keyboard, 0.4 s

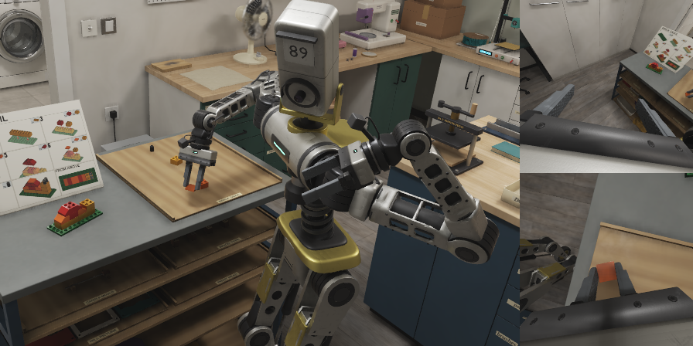R -154 902 1575, -15 93 -34, -92 0 38, 31. L 132 531 955, -86 52 0, 8 13 99, 110. Base. Camera 985, 3 47 88, 100 -7 0

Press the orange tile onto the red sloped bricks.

R> a86 r12 s34 e2 x10
